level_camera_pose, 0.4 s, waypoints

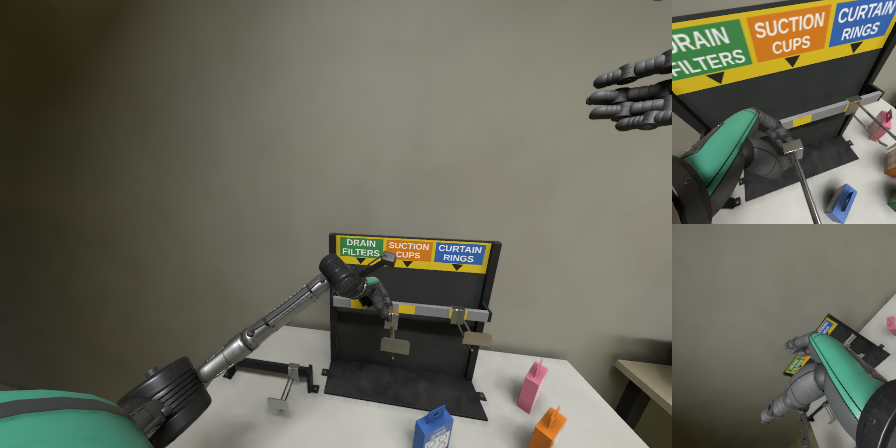R 255 -89 225, -78 0 62, 60 30 74, 96, tips 15 -12 123, 21 106 124, 4 106 125, -13 107 122, -28 104 102. L 129 380 483, 50 86 -9, -16 -1 -99, 12, tips 15 -33 124, 24 -59 126, 7 -60 125, -10 -43 56, -22 -42 51. Base. Head 30 16. Camera 695, 0 28 96, 100 0 0
R564478306422500562560530574096t500500500i500500500m500500500r500500500l500500500 L532595371550586491484499401012t500500500i500500500m500500500r500500500l500500500 B500500500 E500500

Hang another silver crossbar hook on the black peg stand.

L546589381550586492484500401000t503482494i498509497m499508497
